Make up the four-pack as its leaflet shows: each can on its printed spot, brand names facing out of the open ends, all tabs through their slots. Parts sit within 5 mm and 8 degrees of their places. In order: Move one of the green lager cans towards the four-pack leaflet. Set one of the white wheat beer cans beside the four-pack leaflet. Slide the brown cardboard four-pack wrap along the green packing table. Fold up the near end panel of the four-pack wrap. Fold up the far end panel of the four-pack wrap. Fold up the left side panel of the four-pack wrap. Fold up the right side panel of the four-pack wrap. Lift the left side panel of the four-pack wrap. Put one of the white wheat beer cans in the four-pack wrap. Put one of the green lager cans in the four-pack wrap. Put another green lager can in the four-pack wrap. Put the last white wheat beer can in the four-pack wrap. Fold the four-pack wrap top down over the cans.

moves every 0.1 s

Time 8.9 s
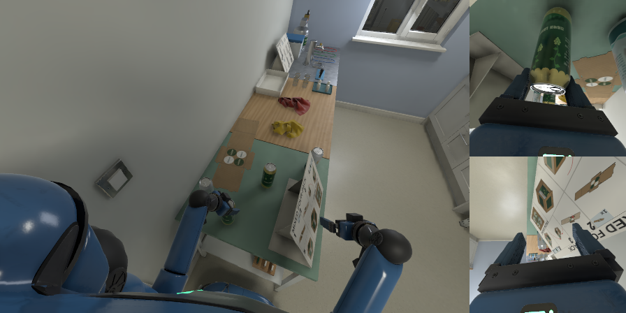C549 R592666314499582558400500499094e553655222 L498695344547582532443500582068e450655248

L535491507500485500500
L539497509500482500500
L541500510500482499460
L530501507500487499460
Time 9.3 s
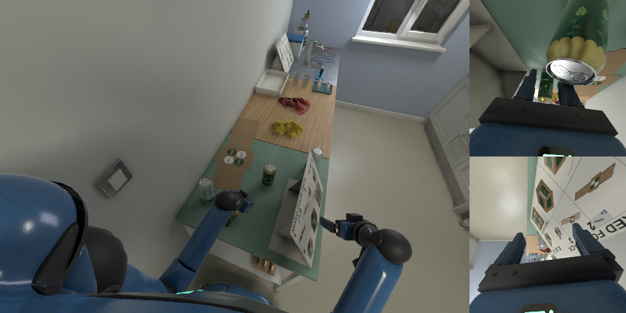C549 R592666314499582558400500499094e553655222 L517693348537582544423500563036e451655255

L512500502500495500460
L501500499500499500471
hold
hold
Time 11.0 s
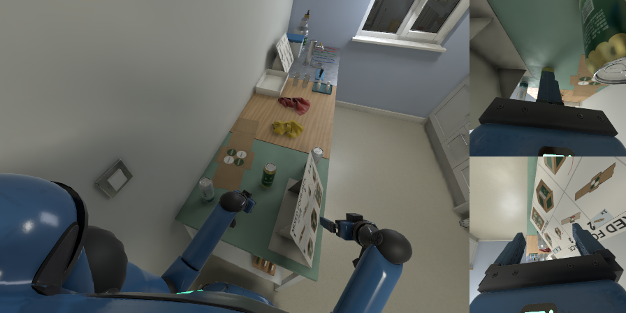C549 R592666314499582558400500499094e553655222 L518693348535582545421500561000e452656257

L494490498500502500540
L487481496500504500540
L476478493500507500540
L467479490500511501540
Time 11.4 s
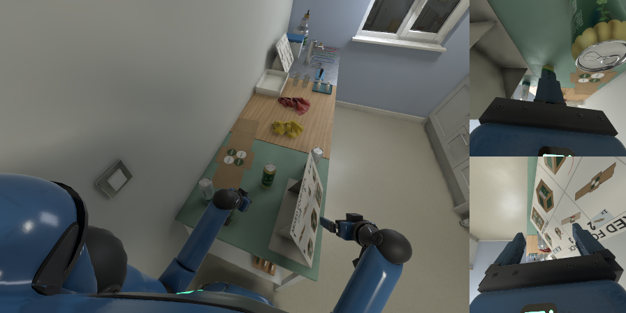C549 R592666314499582558400500499094e552655222 L512687346538582543425500566010e450655254

L463479488500513501540
L462480488500513500540
L463485488500512500540
L467492490500511500540
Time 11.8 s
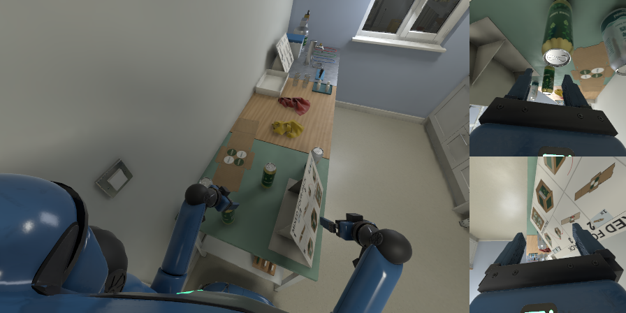C549 R593666314499582558400500499094e553655223 L498679342545582536438500578060e450655247

L481505495500508500500
L494514501500504500500
L500512502
L500504501
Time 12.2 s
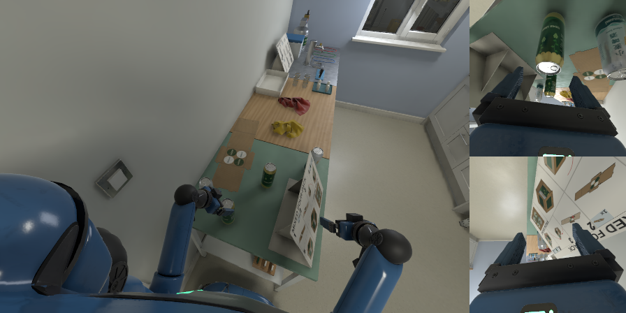C549 R592666314499582558400500499094e553655223 L491681340548582531446500584093e451655246

hold
hold
L500511497
L501522496
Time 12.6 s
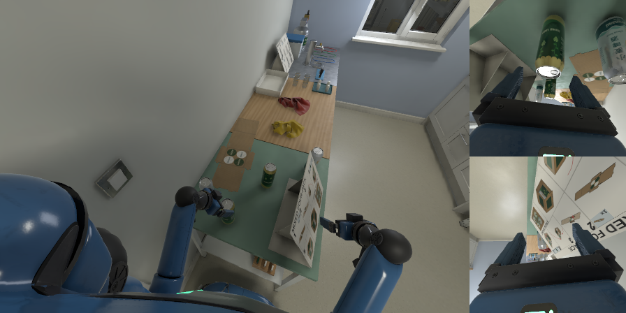C549 R592666314499582558400500499094e553655222 L491685339548582531446500584093e450654245

L502525497
L503524499
L505523501
L506521502
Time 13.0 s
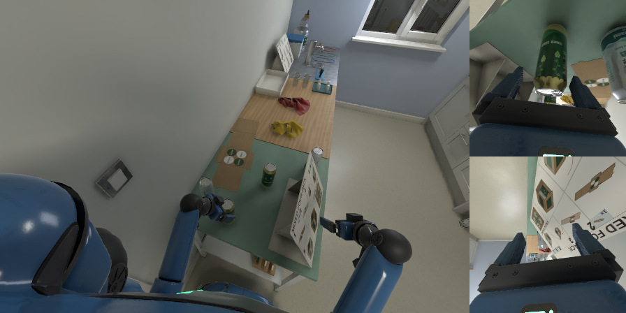C549 R592666314499582558400500499094e553655223 L492695339548582531446500584093e450654243

L504518502
L502515502
L501508501
hold
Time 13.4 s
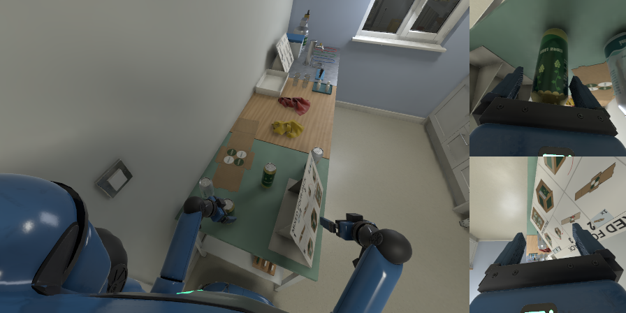C549 R592666314499582558400500499094e553655222 L494701340548582531446500584093e450654243

hold
L500500500500500501460
L500500500500500500460
L500500500500500500460
hold
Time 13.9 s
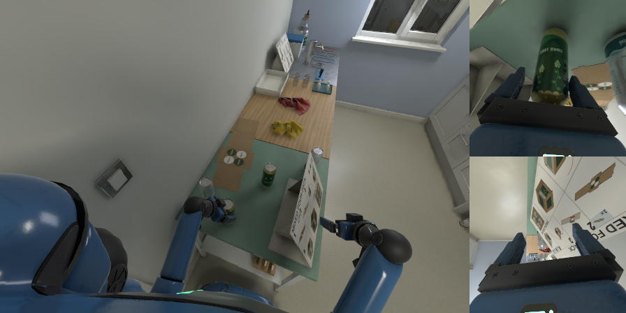C549 R592666314499582558400500499094e553655222 L493701340548582531446500584080e450654243

L500500500500500500460
L500500499500500500460
L500499499500500500490
L500494499500500500490
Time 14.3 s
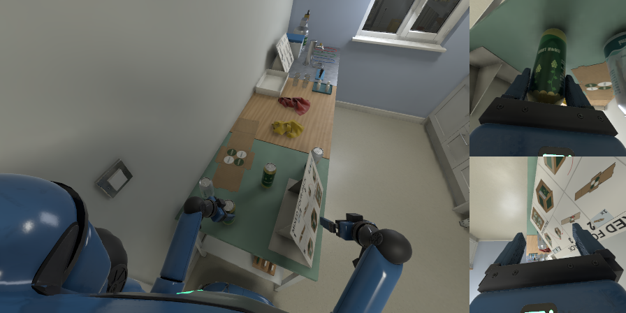C549 R592666314499582558400500499094e553655222 L493701340548582531446499584066e450654243

L500489499500500500490
L500485501
L500486501
L500490500
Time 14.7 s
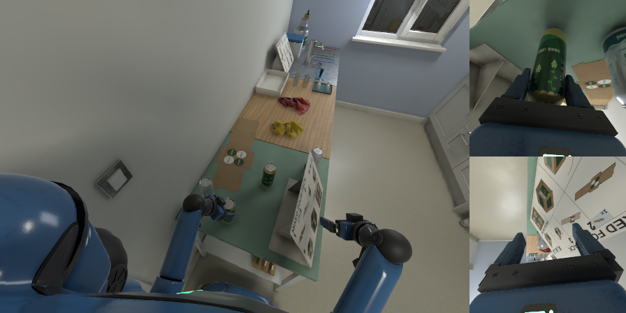C549 R592666314499582558400500499094e553655222 L493697340547582531446500584066e450654243

hold
hold
hold
L513497502500493499500
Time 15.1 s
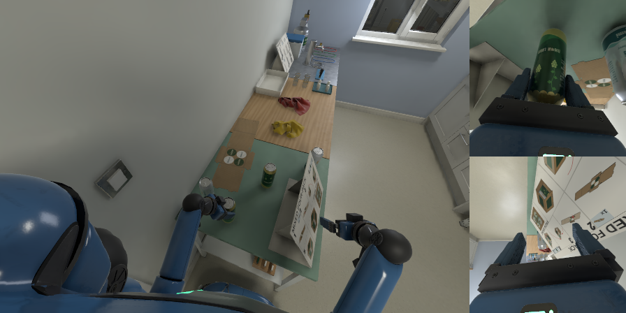C549 R592666314499582558400500499094e553655222 L494696340548582531446500584066e450654243

L527496505500486499500
L535496506500483500500
L538496506500481500500
L540495507500480499500
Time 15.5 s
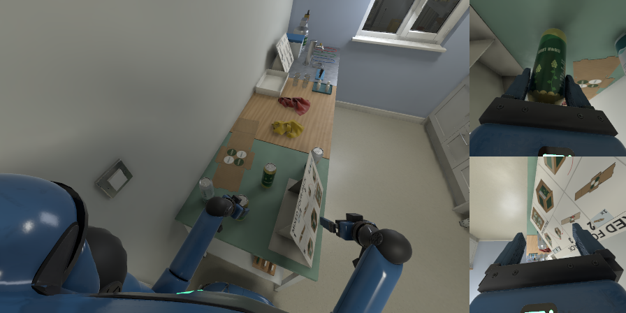C549 R592666314500582558400500499094e553655222 L508695343537583542426499567066e447655248

L540495507500480499500
L539495506500480499500
L539496506500480499500
L538499505500481499500
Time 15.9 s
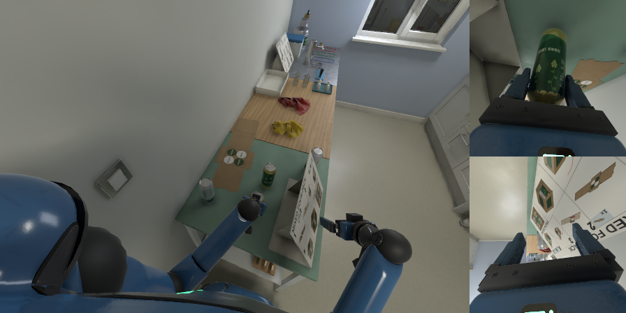C549 R592666314500582558400500499094e553655222 L528694346521582553407499538066e455655260

L534502504500482499500
L523507502500488499500
L512511501500494499500
L503512500
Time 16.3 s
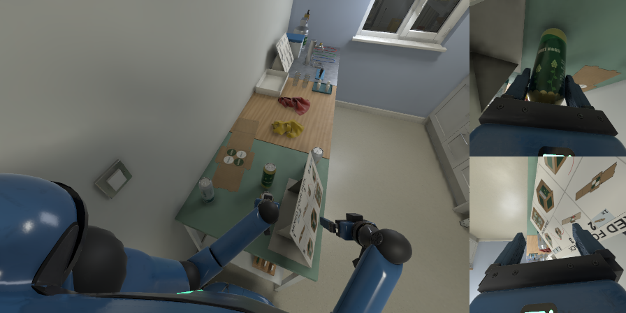C549 R592666314499582558400500499094e552655222 L536699348513582555403500522066e464654267

L499509499
L498504499
hold
hold
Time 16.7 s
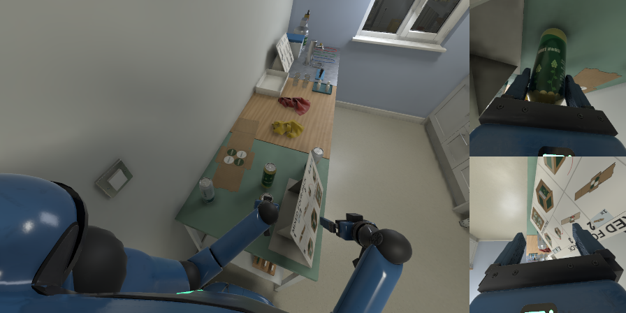C549 R592666314499582558400500499094e553655222 L537701348513582555403500522066e465654267

hold
L500498499
hold
hold
L500498499
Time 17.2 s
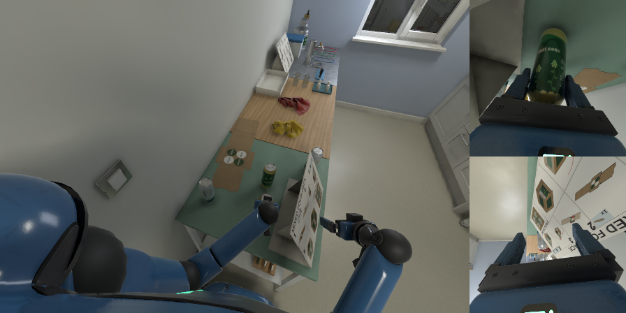C549 R592666314499582558400500499094e552655222 L536701348513582555403500522066e465654267

hold
L500498499
hold
L500499499500499500528
hold
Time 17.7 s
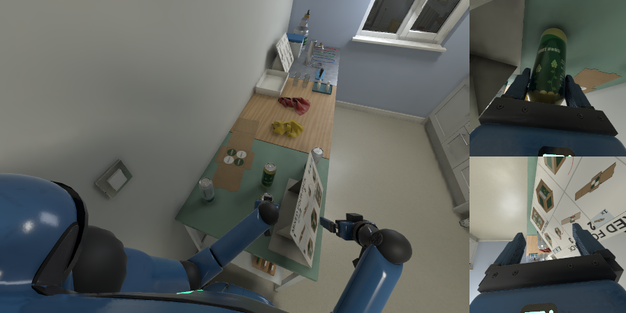C549 R592666314499582558400500499094e553655222 L537701347513583555402500522067e465654267

L500498500501500500500
hold
hold
hold
L499499499
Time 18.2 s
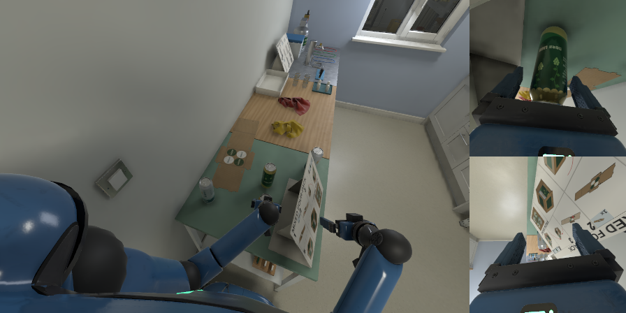C549 R592666314499582558400500499094e553655222 L537700348513582556402500522094e465654267

L499492497
L499483495
L499478493
L499476492
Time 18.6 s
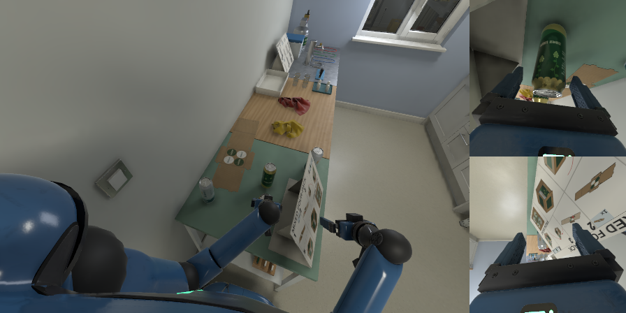C549 R592666314499582558400500499094e553655222 L536694346513582556402500522094e464654267

L498475493
L498475494
L499479494
L499483495
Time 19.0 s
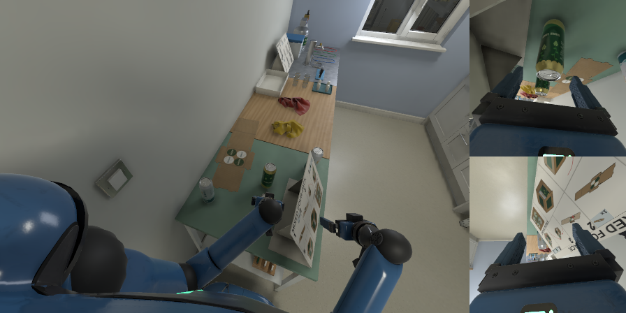C549 R592666314499582558400500499094e553655222 L535685343513582556402500522094e464655266

L499490497
hold
hold
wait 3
L500500501
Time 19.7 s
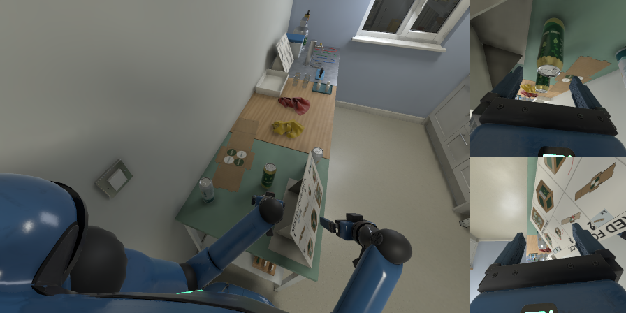C549 R592666314499582558400500499094e553655222 L535681342513582556402500522094e464654266

hold
hold
hold
L489493504499495501484
L476486510498489501500
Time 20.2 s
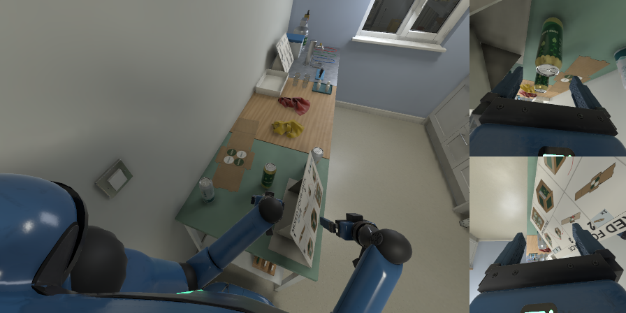C549 R592666314499582558400500499094e553655222 L533680343510583555402500519094e464654266

L462487515498482501500
L452492519498477502500
L447494521499475503500
L446495520501474503500
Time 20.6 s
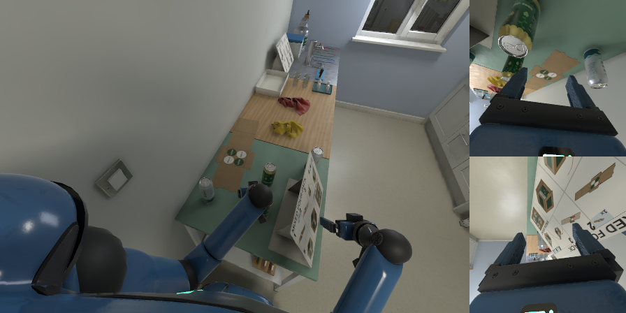C549 R592666314499582558400500499094e553655223 L517676350494584554400498492078e464654269

L447495520503474504500
L447494520504474504500
L447494520506475504500
L447494521507476504500
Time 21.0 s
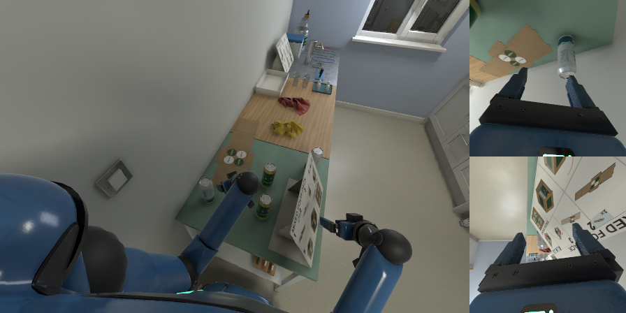C549 R592666314499582558400500499094e553655222 L493674359470581550411495454078e463654272

L449496520508477504500
L453499518509479504500
L464504515508485504500
L476509511505491503500
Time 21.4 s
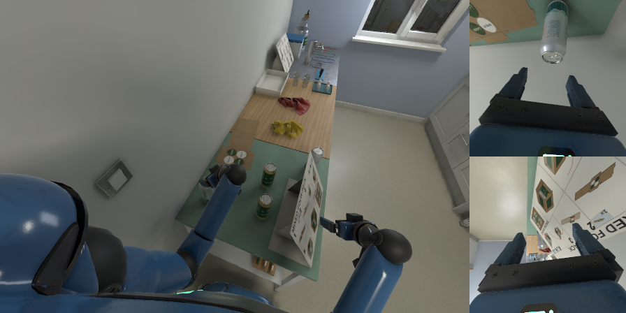C549 R592666314499582558400500499094e553655222 L472673367450573546431498427078e462654274

L488507505502496501500
hold
hold
hold
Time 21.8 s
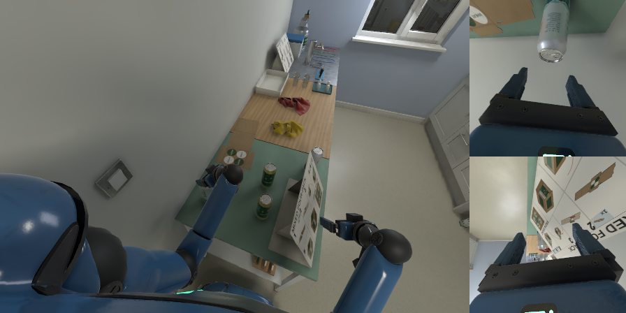C549 R592666314499582558400500499094e553655222 L467675369446571545435499424078e462654275

hold
L498509502501499500500
L495517503
L494519504
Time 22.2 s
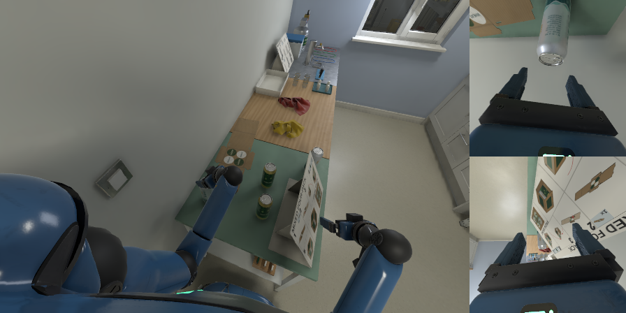C549 R592666314499582558400500499094e553655222 L467678370446571545436500423078e461654274

L494517504
L496515503
L498512501
L499506500
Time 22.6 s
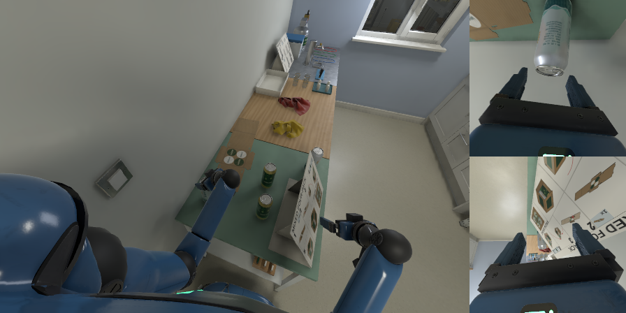C549 R592666314499582558400500499094e553655222 L464686371446571545436500423078e461654274

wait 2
L500500500500500500460
L500500500500500500460
L500499500500500500460
hold
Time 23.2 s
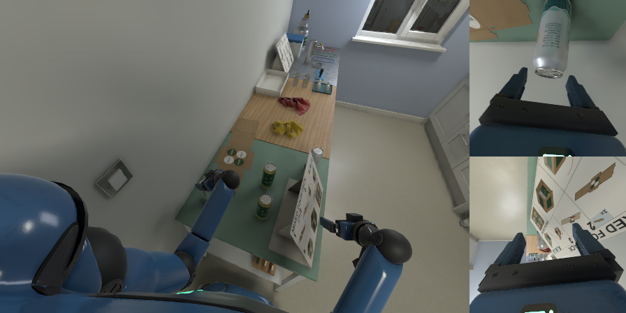C549 R592666314499582558400500499094e553655222 L464686371446571545436500423078e460654274

hold
L500500500500500500460
L500500500500500500460
L500500500500500500490
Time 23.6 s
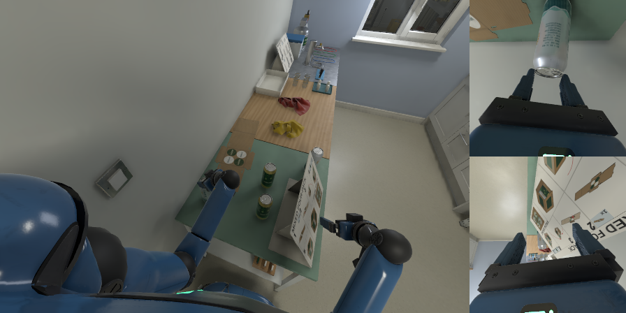C549 R592666314499582558400500499094e553655222 L464686371446571545436500423051e460654274

L502499500500500500490
L510494502500501500490
L520488505500503500500
L530485512501507500500
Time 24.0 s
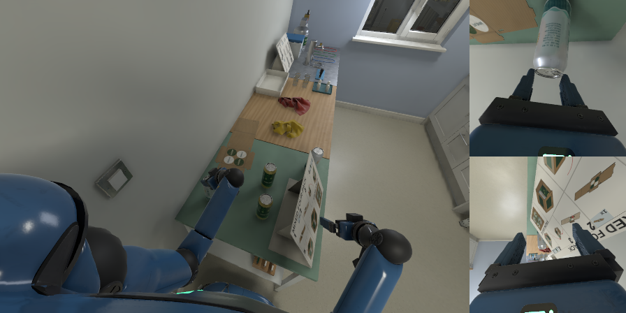C549 R593666314500582558400500499094e553655222 L470684373447571547433500425051e462653275

L538484519501511500500
L543486524501514500500
L546490529501516500500
L546493532500518500500
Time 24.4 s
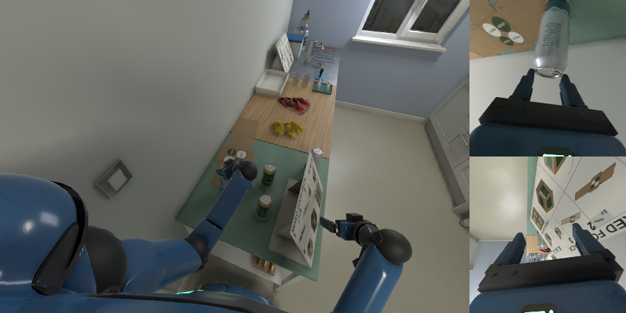C549 R592666314499582558400500499094e553655222 L487679383457570556421500439051e469650283

L546493532500520500500
L546494531500520500500
L546494530500520500500
L545494528500521500500
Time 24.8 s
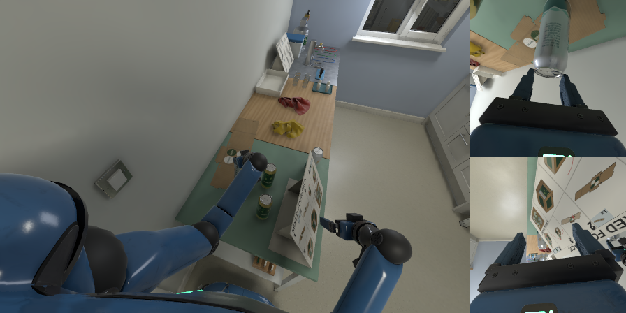C549 R592666314499582558400500499094e553655222 L510677399478571567405500469051e477645293

L544494525501521500500
L542494523501521500500
L542494521500521500500
L541494518500521500500
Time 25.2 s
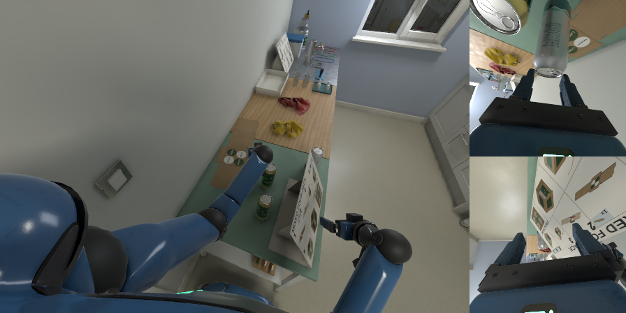C549 R592666314499582558400500499094e553655222 L529676409500571571400500501051e482639301

L542495515500521500500
L542496511501521500500
L544496507501521499500
L546499500500521499500
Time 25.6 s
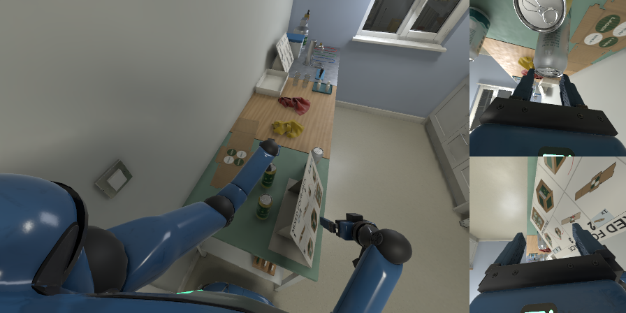C549 R592666314499582558400500499094e552655222 L546676413520570568404500528051e488632308

L546502493500520500500
L540508486501517500500
L533512483501513500500
L521515485500508500500
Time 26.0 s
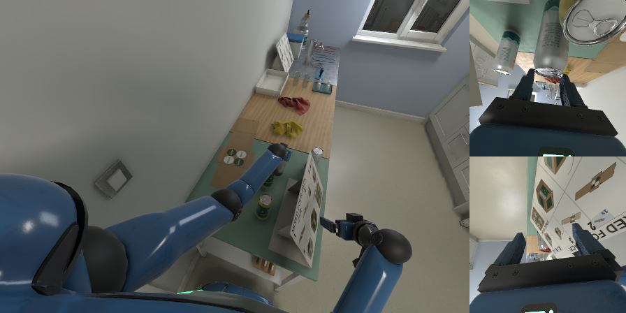C549 R592666314499582557400500499094e552655222 L564680408537570561414500552051e493627310

L510514490
L502512495500501500500
L500508498
L499503499
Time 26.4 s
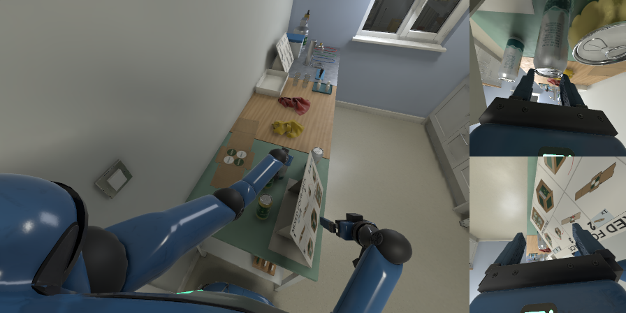C549 R592666314499582558400500499094e552655222 L567686406539570560416500554051e495626310

L499500499
hold
hold
L500501499500500500527
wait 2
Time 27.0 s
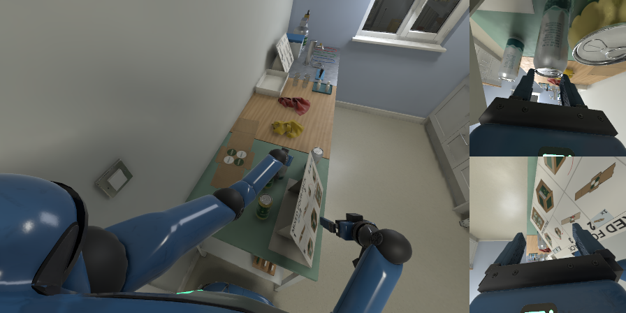C549 R592666314499582558400500499094e553655222 L567686406539570560416500554051e495626311

hold
hold
hold
hold
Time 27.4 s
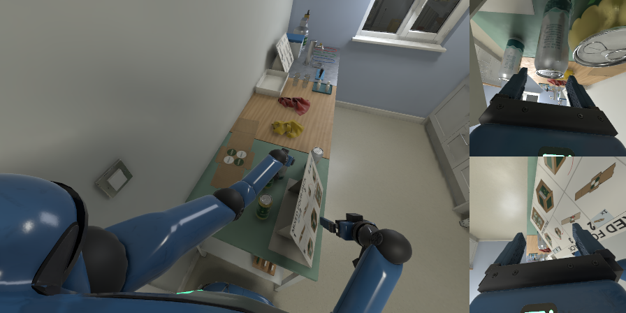C549 R592666314499582558400500499094e553655222 L567686406539570560416500554078e495626311

hold
L498494499
L497483496
L496476493
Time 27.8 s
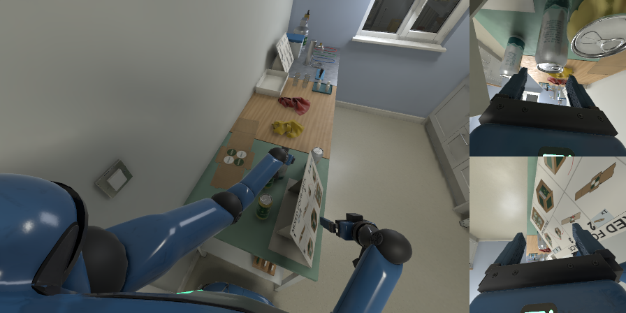C549 R592666314499582558400500499094e552655222 L566683405539570560416500554078e494628309

L496475493
L497482495
L498492498
L500498500
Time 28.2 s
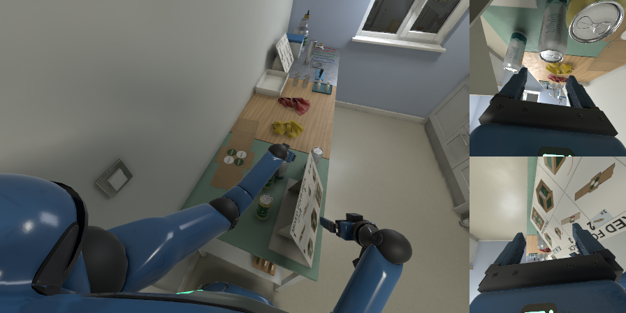C549 R592666314499582558400500499094e553655223 L565675403539570560416500554078e492632306

hold
hold
hold
hold
L489496504499499501482
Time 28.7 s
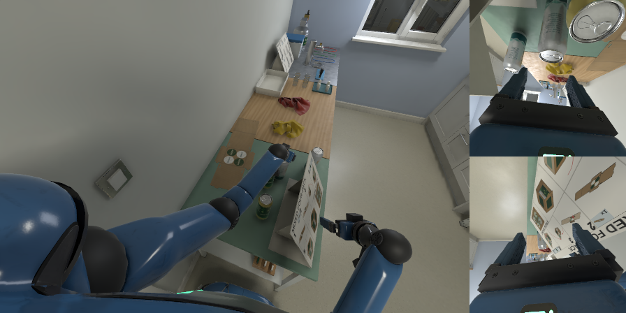C549 R592666314499582558400500499094e553655222 L565675403539570560416500554078e492631306

L476494509
L465501513499498501500
L457510514498497501500
L454515513498496501500
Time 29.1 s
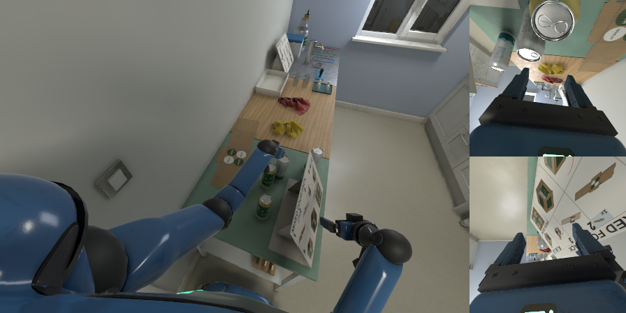C549 R592666314499582558400500499094e552655222 L550676408536572560414500552064e485634307

L455521509498495502500
L457525506498495501500
L459528502498494501500
L460530499498493501500
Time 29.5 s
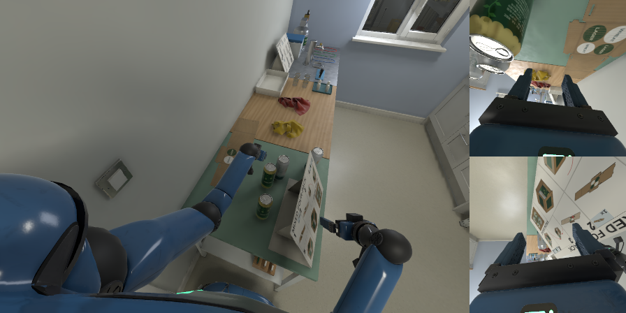C549 R592666314499582558400500499094e553655222 L531687411530575560411500545060e477639305

L460532497498493500500
L461532494498493500500
L461531491498493501500
L461530490499494501500
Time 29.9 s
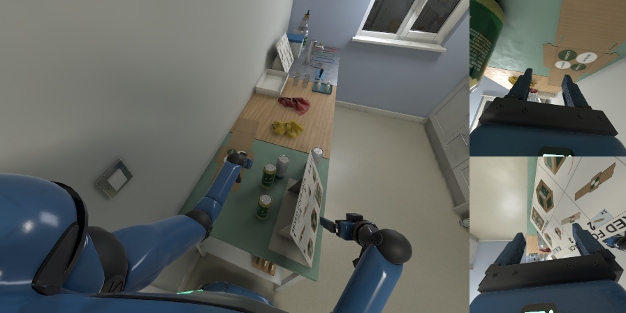C549 R592666314499582558400500499094e553655222 L513701409523577560406501535060e470643301

L461530489499495501500
L463529488498495501500
L466528489499496501500
L473525491499497501500
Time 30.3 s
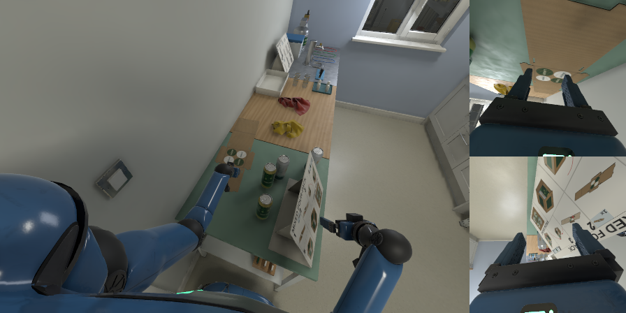C549 R592666314499582558400500499094e553655223 L497714404518578560404500528060e464647295

L480522493499497500500
L487518496
L493516497
L497512498500500501500
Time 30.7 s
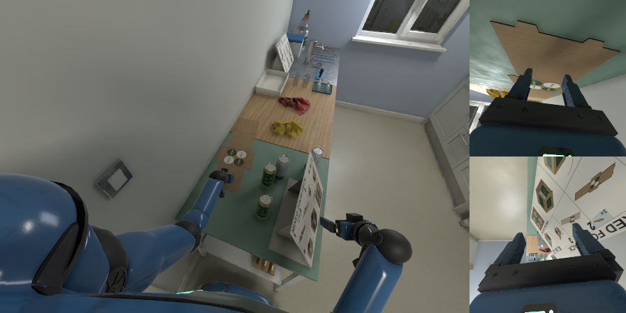C549 R592666314499582558400500499094e553655222 L491722402516579560403500526060e462647295

L499509499
L501507500
L500507498
L496504488499501500500
